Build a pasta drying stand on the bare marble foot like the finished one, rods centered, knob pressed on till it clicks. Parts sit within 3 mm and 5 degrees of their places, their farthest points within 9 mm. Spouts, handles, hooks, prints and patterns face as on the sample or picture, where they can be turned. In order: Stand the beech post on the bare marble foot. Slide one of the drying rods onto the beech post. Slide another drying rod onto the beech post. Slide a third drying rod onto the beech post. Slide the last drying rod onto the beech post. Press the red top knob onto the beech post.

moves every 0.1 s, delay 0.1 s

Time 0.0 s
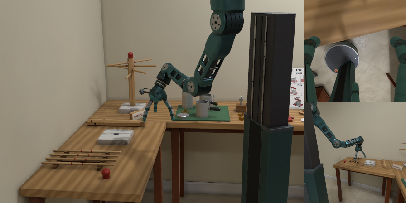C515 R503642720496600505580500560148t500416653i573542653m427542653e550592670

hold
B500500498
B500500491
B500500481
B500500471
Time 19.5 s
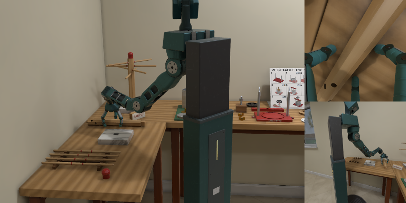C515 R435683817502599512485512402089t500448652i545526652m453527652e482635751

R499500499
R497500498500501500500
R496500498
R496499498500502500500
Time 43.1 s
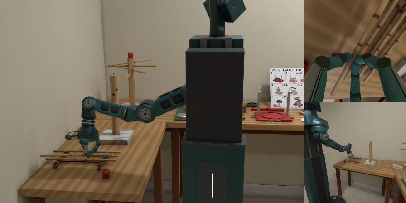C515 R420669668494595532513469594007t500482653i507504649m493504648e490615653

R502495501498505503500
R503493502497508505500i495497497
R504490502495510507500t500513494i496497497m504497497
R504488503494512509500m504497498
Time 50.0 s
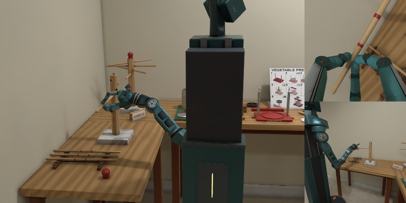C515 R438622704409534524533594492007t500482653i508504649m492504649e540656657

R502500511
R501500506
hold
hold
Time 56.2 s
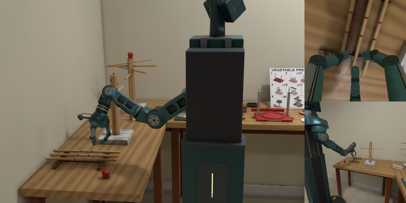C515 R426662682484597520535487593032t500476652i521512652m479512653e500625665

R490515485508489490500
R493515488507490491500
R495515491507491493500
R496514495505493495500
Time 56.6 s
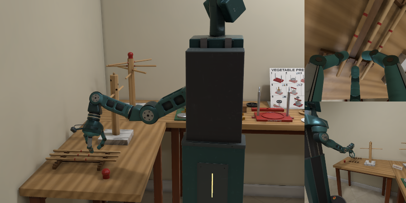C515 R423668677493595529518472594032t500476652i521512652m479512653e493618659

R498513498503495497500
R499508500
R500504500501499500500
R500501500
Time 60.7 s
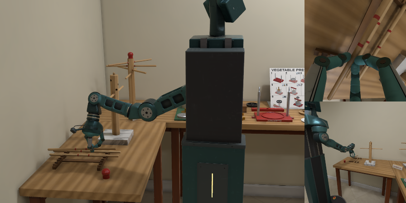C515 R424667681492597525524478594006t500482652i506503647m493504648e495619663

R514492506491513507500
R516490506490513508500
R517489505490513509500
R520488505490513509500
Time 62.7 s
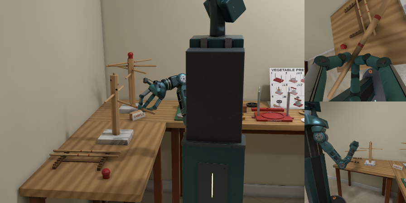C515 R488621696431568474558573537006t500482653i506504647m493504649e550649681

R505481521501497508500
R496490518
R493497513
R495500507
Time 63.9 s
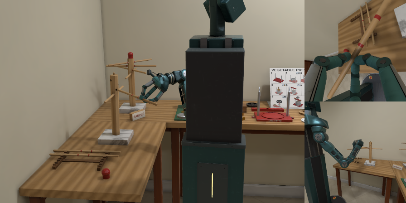C515 R486616705427562472550577539006t500482653i506504647m493504649e550644688

R498499503
hold
hold
hold
R500501500500499499500
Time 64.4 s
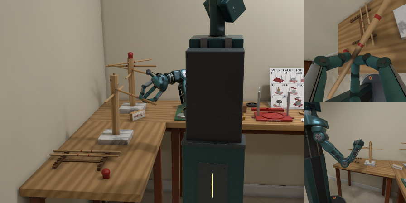C515 R486616706427562472551577539006t500482653i506504647m493504649e549644689

hold
R499500502
R498500503
R498500503
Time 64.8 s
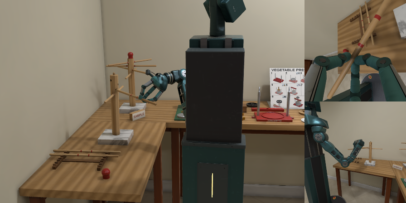C515 R485616707428563471551576540006t500482653i506504647m493504649e549643689

R497500504
R497500505
R497500505
hold
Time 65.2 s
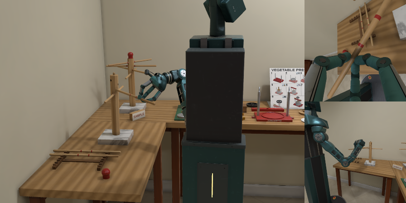C515 R484616708428563471551576540006t500482653i506504647m493504649e548642690

hold
R500499500
hold
hold
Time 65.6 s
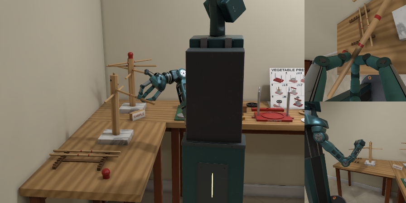C515 R484616709428563471551576540006t500482653i506504647m493504649e548642691

hold
R498500503
R496499507
R493499511
R491500514
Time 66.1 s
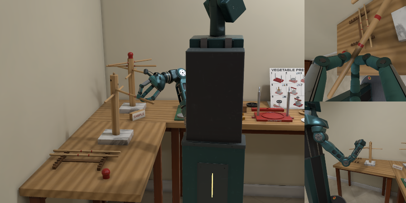C515 R481616712428563471551576540006t500482653i506504647m493504649e547641692

R490500514
R490500513
R492500511
R495499508
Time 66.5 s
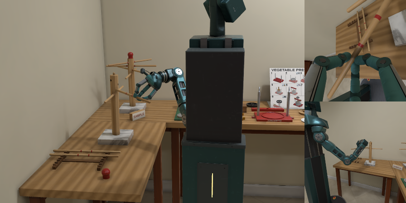C515 R478616717428563471551576540006t500482653i506504647m493504649e545638695

R498499504
hold
R500500500
hold
R500500501
R497500505
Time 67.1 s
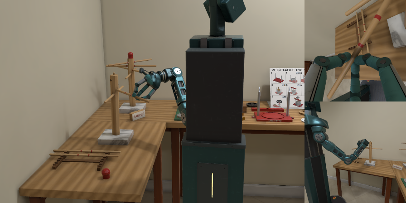C515 R477616718428563471551576540006t500482653i506504647m493504649e544637695

R494499509
R490499515
R487500519
R485500522
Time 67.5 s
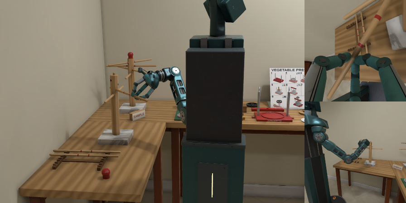C515 R473616724428563471551576540006t500482653i506504647m493504649e542633699

R485499523
R485499523
R485499522
R486500521
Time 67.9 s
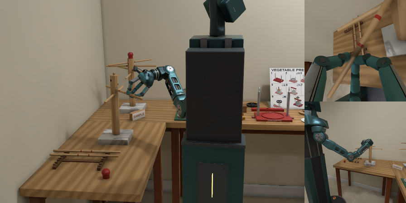C515 R467616732428563470551577540006t500482653i506504647m493504649e538625704

R488500519500500499500
R489499517
R489499516501499500500
R490500515
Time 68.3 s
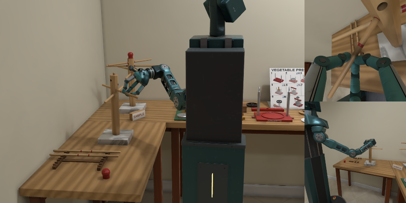C515 R461615740429563470551576540006t500482653i506504647m493504649e535616709

R492500513
R493499511
R494499509
R495499507
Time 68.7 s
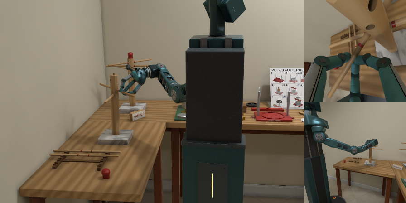C515 R458615745429563470551576541006t500482653i506504647m493504649e533609711

R497500506
R497500505
R498500504
hold
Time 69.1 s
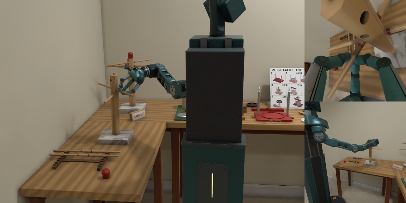C515 R456615747429563470551576541006t500482653i506504647m493504649e532605713

hold
hold
Rt500509496i495497497m506496496
Rt500499500i499500500m501500500
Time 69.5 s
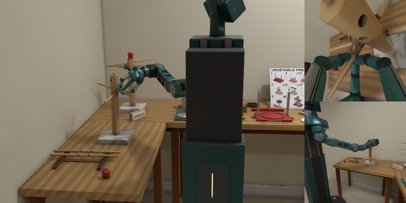C515 R456615748429564470551576541006t500481653i506504647m493504649e532605713

Ri501501500m499500500
Rt500499500i502501500m499501500
Rt500499499i502501500m498501499
Rt500498499i503502500m498501500
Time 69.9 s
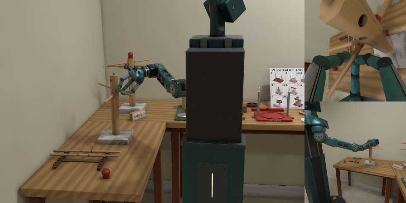C515 R456615748429564470551576541011t500478653i508504647m491505649e532605713

Rt500496500i508505503m491505502
Rt500496500i510506504m490506503
Rt500499500i509505504
Ri506503503m495503502
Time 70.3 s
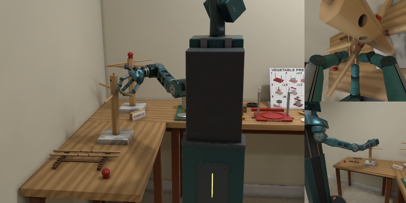C515 R456615748429564470551576541028t500475653i518510651m482511651e532605713

R503496502
R510490504i502501501m498501501
R515483504505499501500
R516478501514497503500
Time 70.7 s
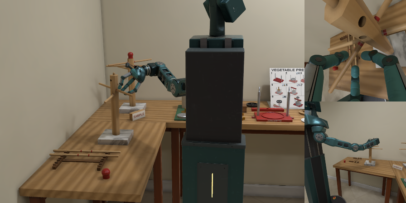C515 R460610749428564473549574545031t500475653i520512652m479512652e534604714

R511476495523496505500
R504477489530496506500
R497480484533496507500
R493483482534497507500
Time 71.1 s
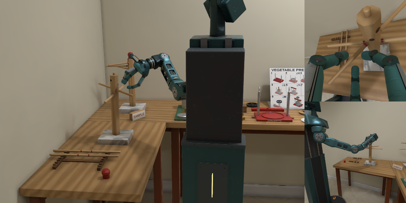C515 R462602746423564494541556572031t500475653i520512652m479512652e535611711

R490486481533497508500
R487489480533496508500
R485493478534496508500
R484496477534497508500
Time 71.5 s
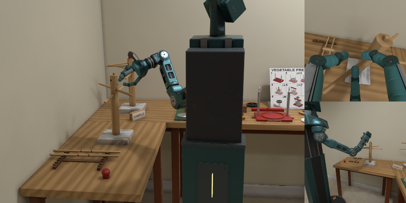C515 R457597738415550519532518593032t500475653i520512652m479512652e531620704

R482499477533496507500
R481501476533495506500
R481504476534495505500
R481507475534494504500
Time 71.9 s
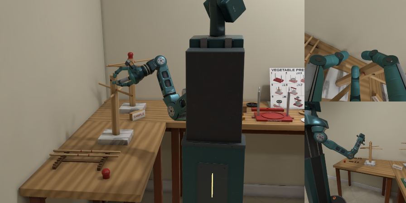C515 R449597728409527533526474593032t500475653i520512652m479512652e528630694

R481510475534493503500
R481513475534492501500
R482514476534492499500
R483515477533491497500
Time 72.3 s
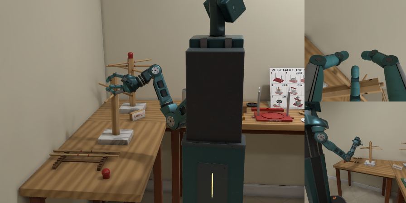C515 R441601717405507531519433572032t500475653i520512652m479512652e525638683

R483518478533490496500
R484519479533489494500
R485520481532489493500
R486521482531488491500
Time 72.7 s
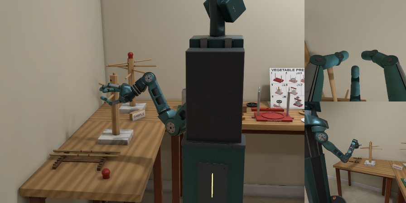C515 R434609708402501518505406534032t500475653i520512652m479512652e524642675

R487523483531487490500
R487524484531487489500
R488525485529486487500
R489526486528486485500
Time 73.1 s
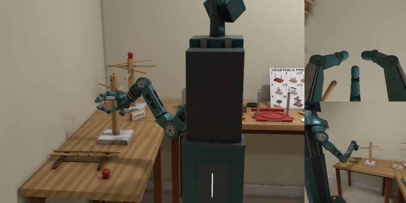C515 R429620701401512500488401489032t500475653i520512652m479512652e522643671

R490528488527485484500
R491530489526485483500
R492530490525484481500
R492530491523484479500
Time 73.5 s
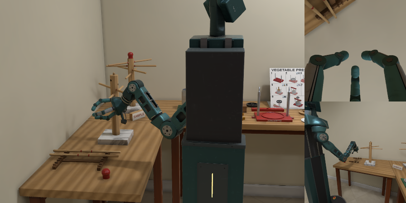C515 R425635695410541487473422444032t500475653i520512652m479512652e517641668

R493530492521484477500
R494531492520484476500
R495530493518484475500
R496529494517485473500
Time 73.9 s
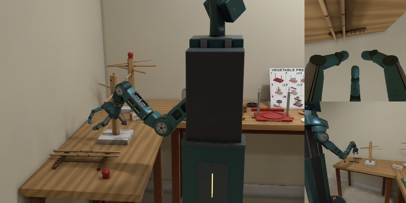C515 R423647692430569484468449420032t500475653i520512652m479512652e508635665

R497529495516485473500
R498530495515485472500
R499531496514486472500
R499531496513485474500
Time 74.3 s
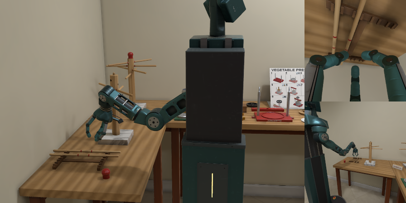C515 R424661690466594492474482405032t500475653i520512652m479512652e498625660

R500529496511487479500
R501526497509490485500
R501519498505494492500
R501509499502498497500
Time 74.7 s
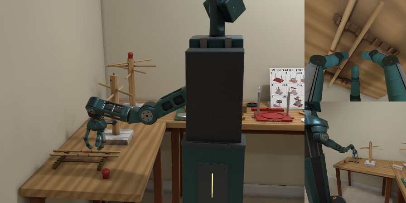C515 R424672689490599501487500401032t500475653i520512652m479512652e492618656

hold
hold
hold
R500500501
B500500501
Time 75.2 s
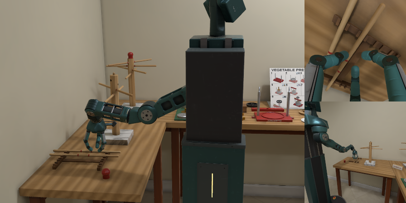C515 R424672689490599502487500401032t500475653i520512652m479512652e492618656

R501500502 B500500503
R501500502 B499500504
R502500503500501500500 B499500506
R502499503 B499500506
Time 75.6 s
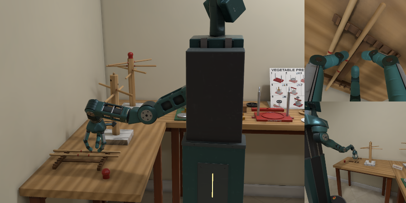C515 R424672689490599502487500401032t500475653i520512652m479512652e492618656

R503499505500501500500 B499500507
R504500507500501500500 B499500508
R504501508500501500500 B499500510
R504500509500502500500 B498500510
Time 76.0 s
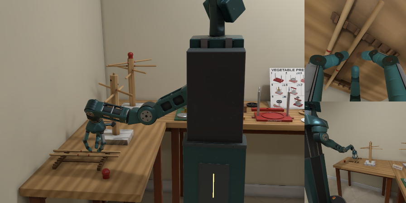C515 R424672688490599501488500401032t500475653i520512652m479512652e492618655

R505500510500502500500 B498500511
R505500510500502500500 B498500512
R506500511500502500500 B498500513
R507500513500502500500 B498500514
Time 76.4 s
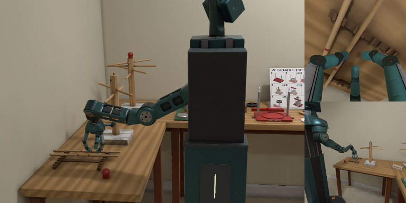C515 R423672687490599501489500401032t500475653i520512652m479512652e491619654

R508500514500503500500 B498500515
R508500515500503500500 B498500516
R508499517500503500500 B497500516
R508500517500503500500 B497500517
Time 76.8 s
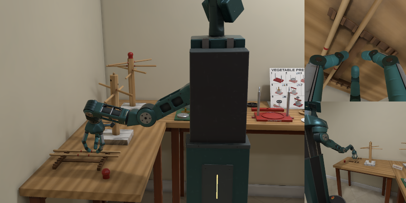C515 R423672686490599501489500401032t500475653i520512652m479512652e491620653

R509500517500503500500 B497500518
R509500518500503500500 B497500519
R510500520500504500500 B497500520
R510500521501504500500 B497500520
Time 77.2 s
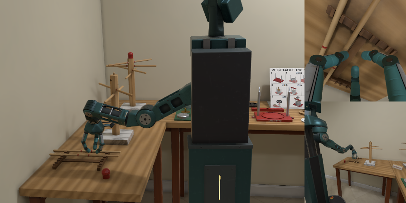C515 R422672685490599501490500401032t500475653i520512652m479512652e490621652

R511500521501504500500 B497500521
R511500522500504500500 B497500521
R511500522500504500500 B497500522
R511499523500504500500 B497500523
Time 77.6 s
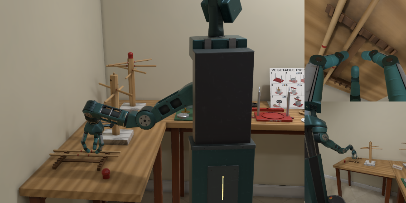C515 R422672685490599501490500400032t500475653i520512652m479512652e490623651

R512500523500504500500 B496500524
R512500524500504500500 B496500524
R512500525500505500500 B496500524
R512499526500505500500 B497500524
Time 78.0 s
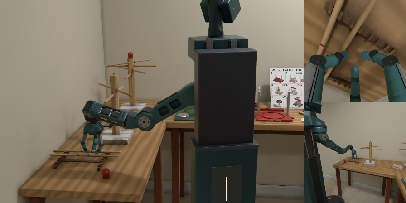C515 R421672684489599501491500400032t500475653i520512652m479512652e489623650

R513500527500505500500 B496500525
R514500527500505500500 B496500525
R513500526500505500500 B496500525
R513500526501505500500 B496500525
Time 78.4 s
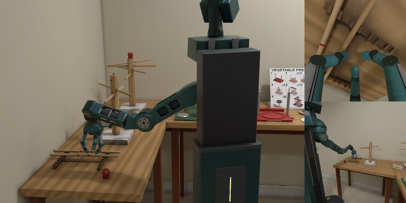C515 R421672684489599501491500400032t500475653i520512652m479512652e489624649

R513500527501505500500 B496500526
R513500527500505500500 B496500526
R513499528500505500500 B496500526
R514500528500505499500 B496500526
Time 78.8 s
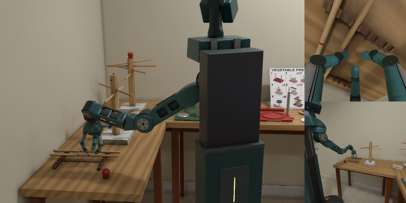C515 R421672683489599501491500400032t500475653i520512652m479512652e488625648

R514500528500505499500 B496500526
R513500528500505500500 B496500526
R513500528500505500500 B496500525
R514500528500505500500 B496500525
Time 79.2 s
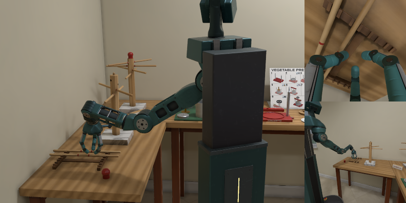C515 R421672683490600501491500400032t500475653i520512652m479512652e487625647

R514499527500505500500 B496500525
R514500527500505500500 B496500525
R513500527501505500500 B497500525
R513500527501505500500 B497500524
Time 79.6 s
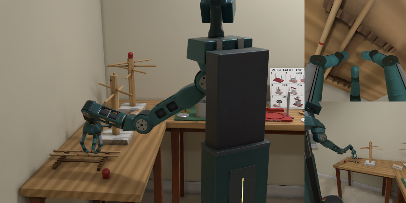C515 R421672683490599501491500400032t500475653i520512652m479512652e487625646

R513500526500505500500 B496500524
R513500526500505500500 B496500523
R513500525500505500500 B496500523
R513500525500504500500 B497500522
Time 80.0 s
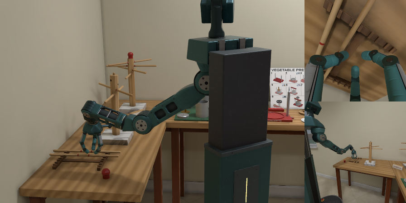C515 R421672683490599501491500400032t500475653i520512652m479512652e487625645

R512500525500504500500 B497500522
R512500524500504500500 B497500521
R511500524500505500500 B497500521
R511500523500504500500 B497500520
